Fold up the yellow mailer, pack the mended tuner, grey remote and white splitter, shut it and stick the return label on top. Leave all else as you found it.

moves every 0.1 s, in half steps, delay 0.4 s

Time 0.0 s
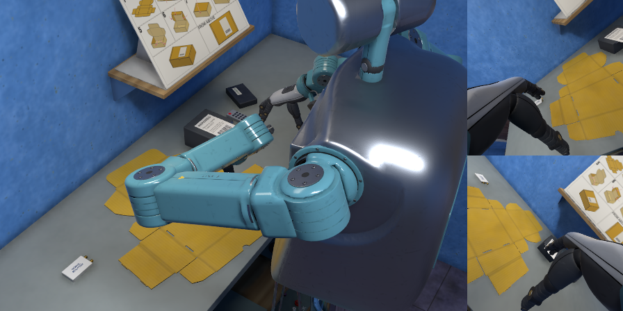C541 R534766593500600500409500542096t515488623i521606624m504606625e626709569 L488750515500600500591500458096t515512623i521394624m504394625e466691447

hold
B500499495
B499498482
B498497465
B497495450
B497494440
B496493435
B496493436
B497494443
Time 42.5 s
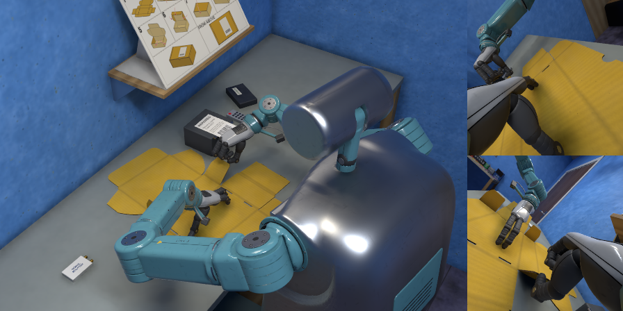C541 R490806598458587476425451455001t516522605i520533576m506543574e580776580 L482823554496600503442500418096t515537606i521370607m505367606e451756468

R450540457520500462500 Lt500499502m498511507
R461550466522500463500 Lm498511507
R473560476519500466500
R482558487515502473500 Lm498512507
R493536496508502485500 Lt500498501i501501500
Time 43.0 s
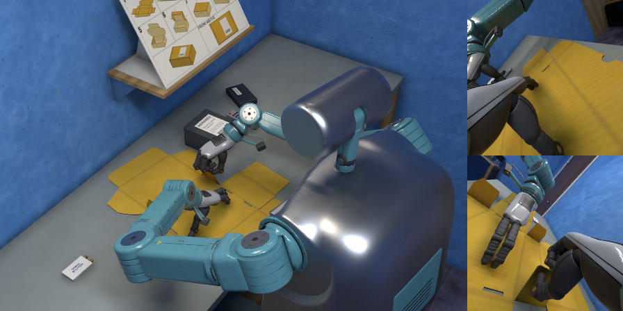C541 R478809585475596485416471454001t517522606i520533576m506543574e574776577 L482822554497600503442501419096t515537606i521370607m504367607e450756468

Lm498513508
hold
hold
R502472501497488503500 Li501500500m499513508
R504434501495478506500 Lt501498501
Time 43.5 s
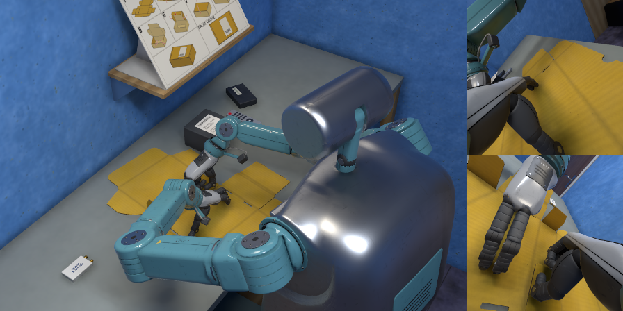C541 R474820581497600498412496452001t517522605i520533576m506543574e562772574 L483822554496600503442500419096t515537606i521371607m504368607e451756468

R521404503495478509500e521476534
R544400504493486508500 Li500499500
R578428505496490505500 Lm498514508
R605464507 Lt500498502
R622492506498496499500
R625506503501494496500 Lm499514509
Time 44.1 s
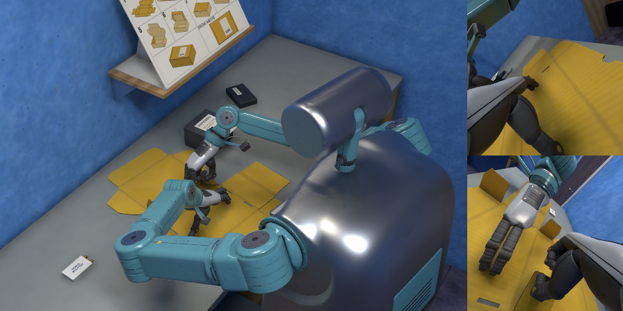C541 R476809580494600496418493443002t517522606i520533576m506543574e563769577 L483822554497600504442501419096t515537605i522371607m504368607e451756468

R621526492504494493500
R612544481504494490500 Lm499514509
R604558472506494487500 Lt501498502
R594568465509494487500 Lm499515508
R570576468508494488500
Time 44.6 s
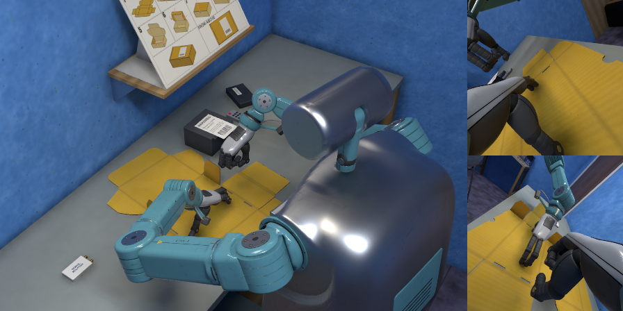C541 R502799581492600495422491438001t517522606i520533576m506543574e588772584 L483822554497600504442501419096t515537606i522370607m504369607e451756468

R539578476504496493500
R513566485501498496500
R498548490 Lt500498502
R486526488
R481506486
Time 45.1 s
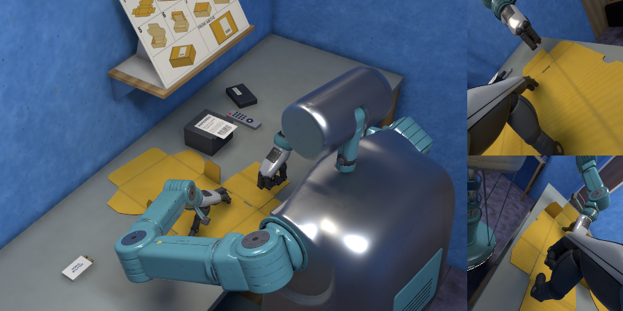C541 R528814574502600503425503434001t517522606i520533576m506543574e612775581 L483822554497600504442501419096t515537606i522370607m504369608e451756468

R486490488495502506500
R493472496488504514500
R494460498478504526500
R491454495468504536500
R489452491462506544500
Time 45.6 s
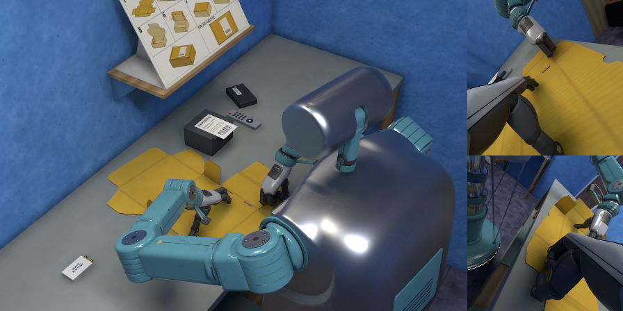C541 R529823571504600504426505433001t517522606i520533576m506543574e612778578 L483822554497600504442501419096t515536606i522370607m504369608e451756468

R486454488461506548500 Lt501498502
R480458483467508540500
R471466475478508528500
R461480463491504511500
R450494454505502494500 Lt502498502
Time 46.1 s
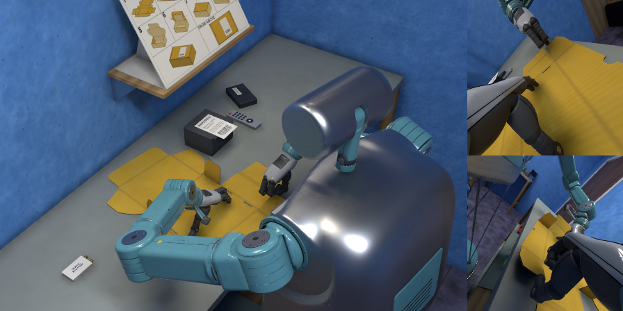C541 R527813568479596483426473438003t516520607i520533576m506543574e620778575 L483822554497600504442501419096t514536606i522370607m504370608e451756468

R445514447515500476500
R444534446523500467500 Lm500513508
R449540455525500466500
R458548463525500466500
R470556474524500470500 Lt502498501
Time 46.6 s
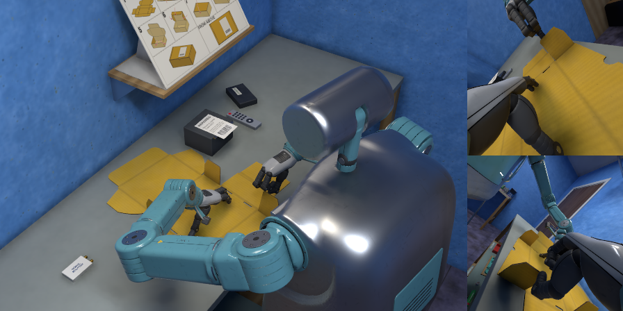C541 R519804561461588471430452447000t517526604i520533576m506543574e619782571 L483822554496600504442501419096t514536606i522370607m504370608e451756468

R479558484520500475500
R490540494512500484500
hold
Lt502499501
hold
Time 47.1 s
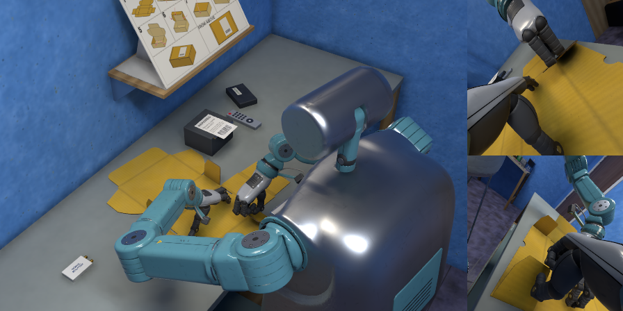C541 R508816549490599492421487440001t517522606i520533576m506543574e600785573 L483822554496600504442501419096t515536607i522370607m504370608e451756468

R499500502
R499474502497504503500
R504444498496504507500
R531442477491496516500 Lt502499501
R559462453486490525500 Lm499513508
R576492455488486526500
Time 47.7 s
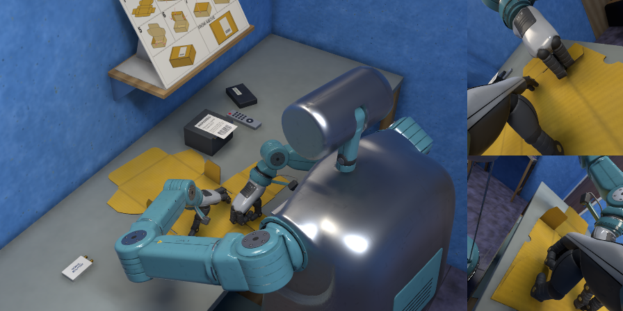C541 R508820549497600498420497439001t517522606i520533576m506543574e596785573 L483822554496600504442501419096t515536606i522370607m504370608e451756468

R576514474490486523500
R558530503494492513500e584484486
R536534526 Lt501500501
R505526534
R484510531 Lt501500500
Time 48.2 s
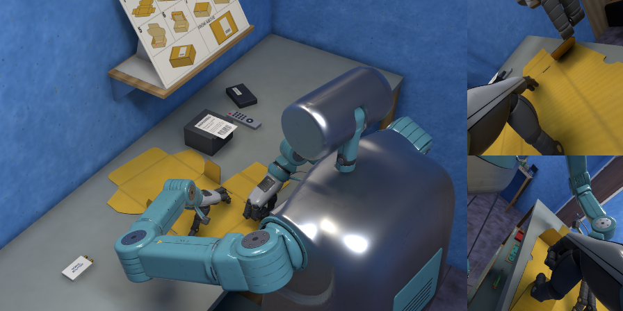C541 R518810541482598490425480437002t517522606i520533576m506543574e611784573 L483822554496600504442501419096t515536606i522370607m504370608e451756468

R479488521
R483472517
R479460521
R472454529
R460456540
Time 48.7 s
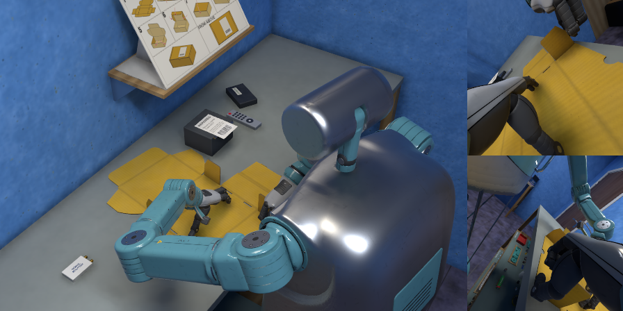C541 R524816545477596486429474435001t517522606i520533576m506543574e621781572 L483822554497600504442501419096t515536607i522370607m504370608e451756468

R451464550
R443478556 Lm501513507
R440492559 Lm502513507
R442512558
R448524553499498502500
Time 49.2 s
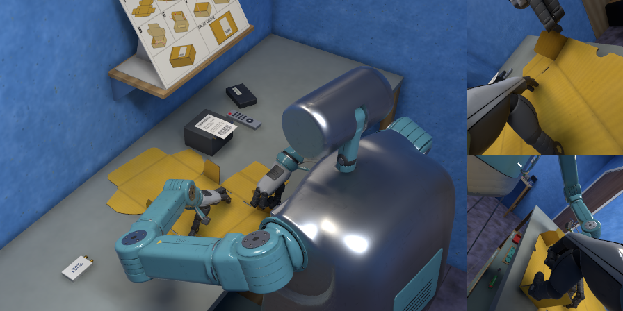C541 R519806550477596486428474435002t520521606i520533576m506543574e614780576 L483822554496600504442501418096t515537606i522370607m503369608e451756468

R467524535 Lm502513507
hold
hold
hold
R496478502 Lm502513507
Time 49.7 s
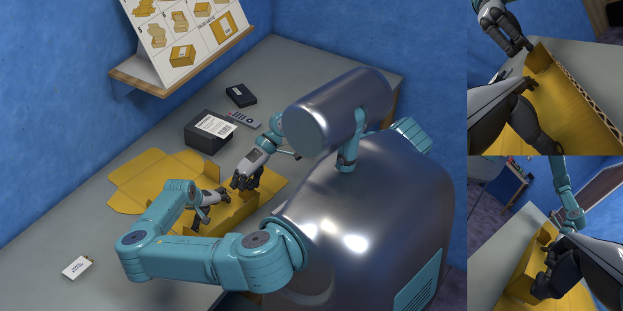C541 R505804564477596486429474435000t518523605i520533576m506543574e599778580 L483822555496600504442501418096t516537606i522370607m503369608e451756468

R498450506498500499500
R518450534502502494500 Lt500499501
R543474567506504487500 Lm502513508
R558498588507504482500
R560518595507504480500
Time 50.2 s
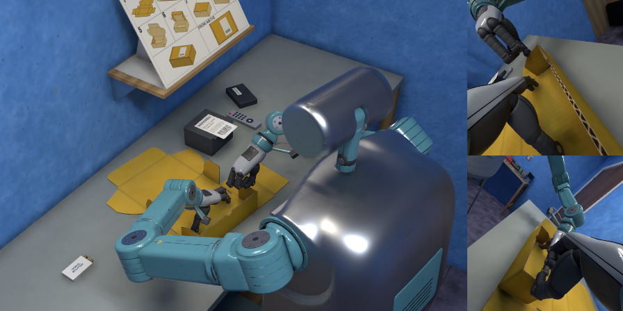C541 R503802565477596486429474435001t517523606i520533576m506543574e597778581 L483822555496600504442501418096t516537606i522370607m503369608e451756468

R560534595509500481500
R559548591510494482500 Lm502514508
R554564584513486482500
R545576574514484483500
R529582549511486488500
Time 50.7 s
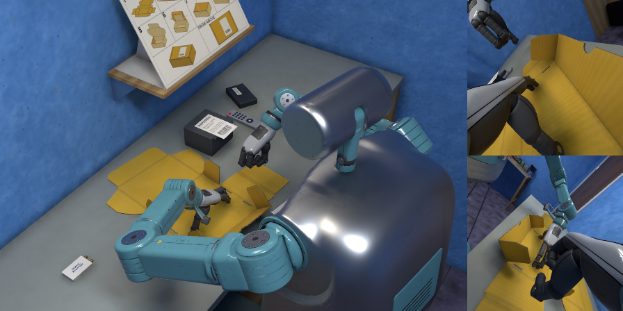C541 R514797582488599492425486436001t517522606i520533576m506543574e602770587 L482822555496600504443501418096t516536606i522370607m504369608e451756468

R515580526507490492500 Lt499499500
R501566508
R493546499
R486526488
R483510486
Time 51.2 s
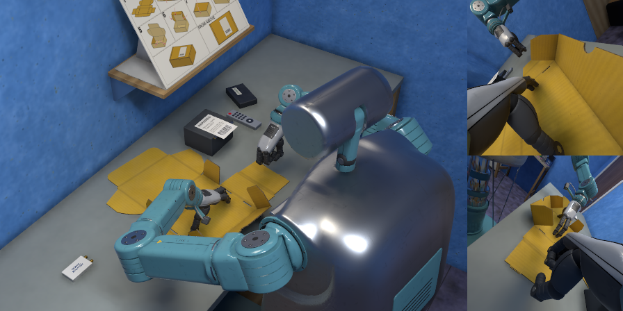C541 R527814602502600502431502428001t517522606i520533576m506543574e602768588 L482822555496600504443501418096t516536606i522370607m504369608e451756468

R485506484 Lm502515508
R488502489
R488490489495500503500
R488474489489500509500
R488458489481500518500 Lt500500501
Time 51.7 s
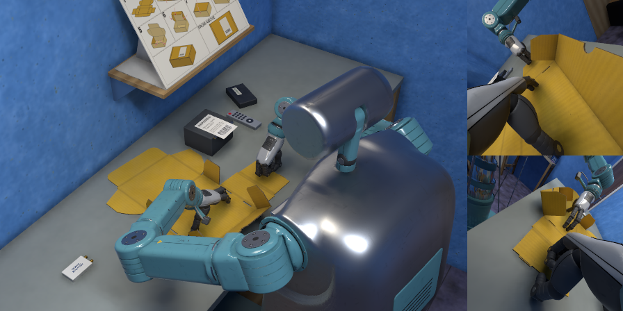C541 R526823602503600504432505427001t517522605i520533576m506543574e599771587 L482822555496600504443501418096t515536606i522370607m504369608e451756468

R489450488473500524500 Lm501514508
R485446484469498529500
R479444482467498532500
R476446476465500534500
R473450476465500531500 Lt500500499
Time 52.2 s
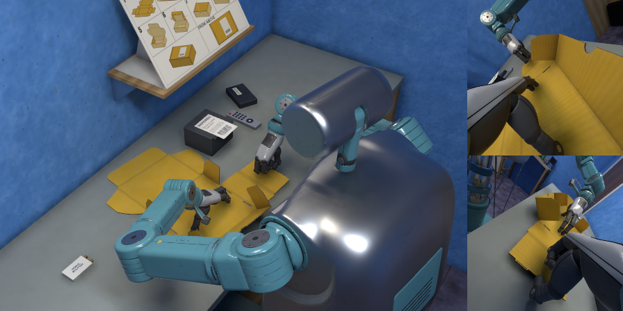C541 R525818600497600497432496427005t517518608i520533576m506543574e600770587 L482822555497600504443501418096t515537605i522370607m504370608e451756468

R473456473472500526500 Lm502513509
R470458471480500520500
R468464470491500508500 Lt500499500
R467468468500500497500
R464472466511500488500
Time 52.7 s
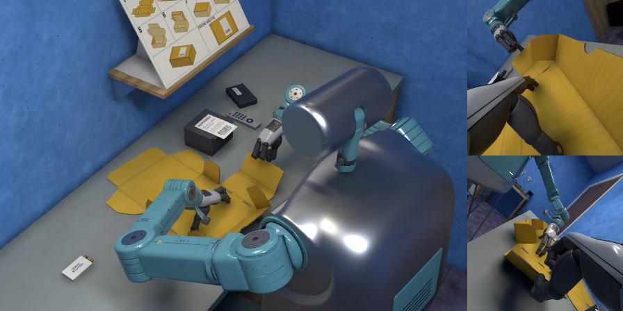C541 R520804595472591470438458433002t517521606i520533576m506543574e600772585 L482822555496600504443501418096t515537606i522370607m504370608e451756468

R462476464516500485500 Lt500501500
R474486478511500491500 Lm501513507
hold
R499502502500500500500
hold
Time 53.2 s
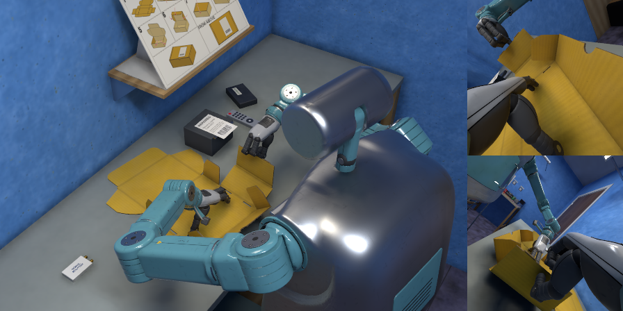C541 R512794586468588465440453435002t517521606i520533576m506543574e598773584 L482822555497600504443502418096t515536605i522370607m504370609e451756467

hold
R502468504e502482513
R499436510500500500500 Lt500500499m501512507
R476436521509506502500
R445466529516512506500 Lt500499499
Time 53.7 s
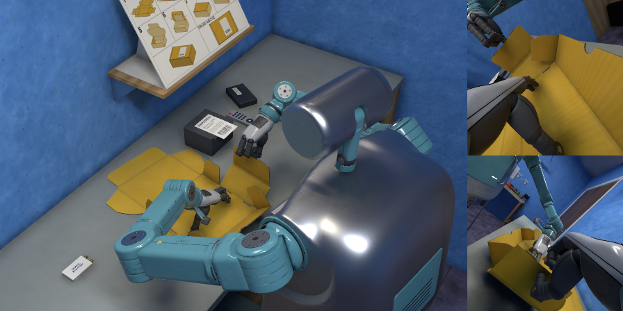C541 R509792583472591470438459433002t517521606i520533576m506543574e596772585 L482822555497600504443502418096t515537605i522370607m504370609e451756468

R417502537523516510500
R401532541529520512500 Lm501512507
R392548541532522512500
R392552541533522513500 Lt501501499
R395558541531522514500
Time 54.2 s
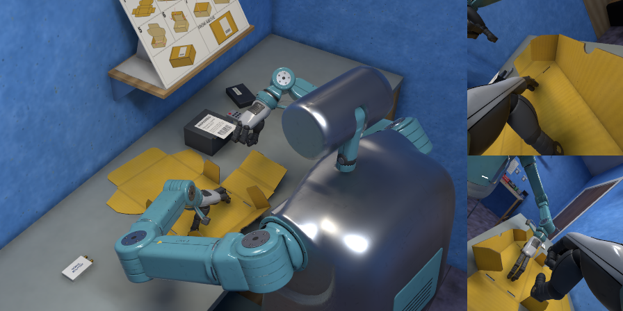C541 R504781587469592477436462433002t517522606i520533576m506543574e593767588 L482822555497600504443502418096t514537605i522370607m504370608e451756468

R405570536525518511500 Lt502501499
R426588523516512506500 Lt502501499
R454598513 Lm502512507
R482594503
R500574497 Lt501501499
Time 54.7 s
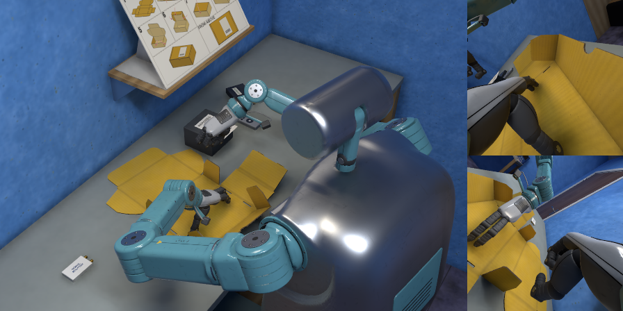C541 R477792598457590508428471437002t517522606i520533576m506543574e576768584 L482822554497600504443502418096t514537605i522370607m504370608e451756468

R513544488
R520516480
R520490483 Lm501511506
R517472486
R520462480
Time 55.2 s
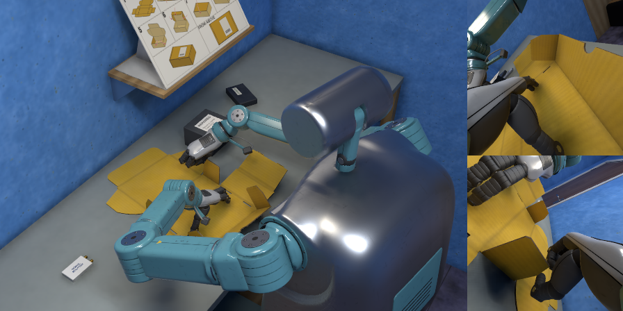C541 R466813601455588516426474439002t517522606i520533576m506543574e565771577 L482822555497600504443502418096t515537605i522370607m504370608e451756468

R527458476e544502517
R537460463 Lm501511507
R545468454 Lt500500499
R553480448
R557494447
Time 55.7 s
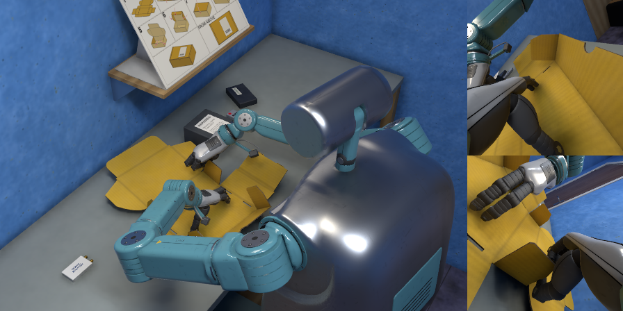C541 R471810596455588517426474439001t514522606i520533576m506543574e574775578 L482822555497600504442502418096t515537605i522370607m505370607e451756468

R555512447 Lm501511508
R548522454
R529522473
R511514491 Lt501501498m501512508
hold
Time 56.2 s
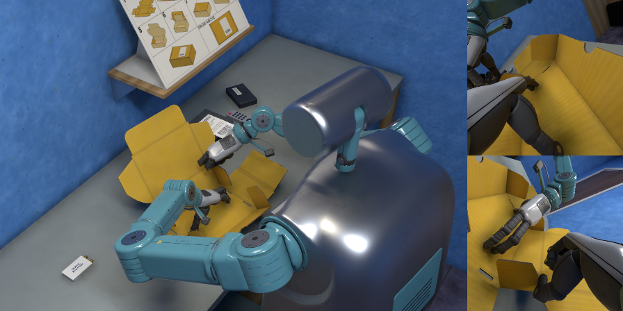C541 R482801585455588517426474438001t513523606i520533576m506543574e589777580 L482822555497600504443501418096t515537605i522370607m504370607e451756468

Lt501502498
Lt501501499i499501501m501511507
L502514491t501494506i499507505m500510507
L506490490t501488511i500512510m500513511
L509462489i500512510e490464515
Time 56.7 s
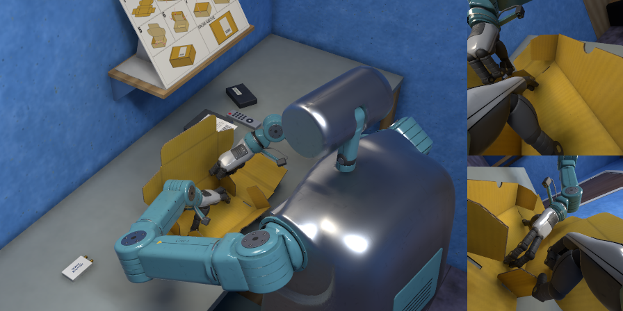C541 R489804579455588517426474439001t515523605i520533576m506543574e596780579 L482822554497600504443501418096t514537605i522370607m504369608e451756468

L508434491t500491507i500512509m502515510e485452508
L504414495t500494504i500513508m501514508e483448504
L502406494t500495502i500514507m500513506e484448497
L498408487500496494500t500496502i500514505m500512504e480456483
L495412482503488484500t500496502i500512503m500511502
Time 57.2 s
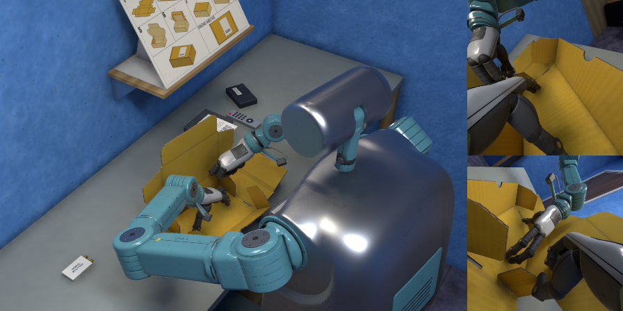C541 R489804579455588517425474439000t515523605i520533576m506543574e596780579 L484819553495600500442497418096t515528614i521380615m503378616e449753468

L490434472507476471500t500494504i500508501m500510501
L488462465511468460500t500492504i500510500m500512500
L486488461515464455500t500491504i500512500m500512500
L486500461515462452500t500488503i500512500m500512500
L488506463515462452500t500489502i500513500m500512500
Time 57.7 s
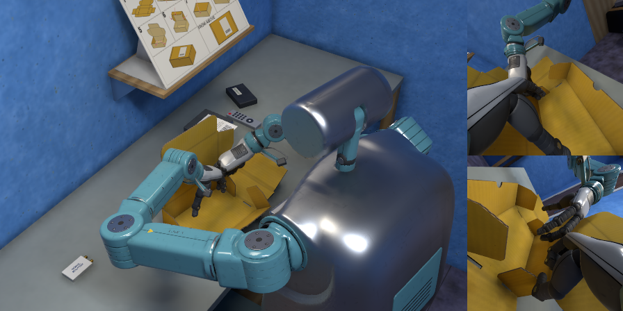C541 R489804579455588517425474439000t515523605i520533576m506543574e596780579 L484795550499600499445499416096t515519619i521400625m504397625e444741464

L489508461514462454500t500490501i500511500m500512500
L489508461514462454500t500489500i500505500m500505500
L489508461515462452500t500490500i500503500m500504500e514516417
L489508461517462454500t500490500m500502500e517512422
L492508461515462455500t500490500e522514429
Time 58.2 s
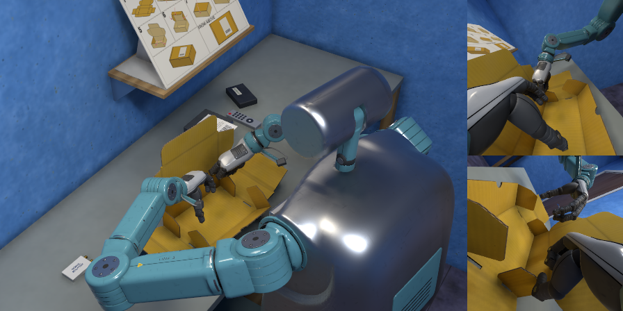C541 R489804579455588517426474439000t515523605i520533576m506543574e596780579 L482790541535592518480526405074t515505625i521417625m504415625e442748441

L493508462514462457500t500490500e531528431
L493508465514464457500t500493499i500506499m500503499
L495510466513466458500t500500499i501500500m499500500
L492512469513468458500t500498499i500501500m500501500
L493520475512470465500t500499500i500497500m500499500
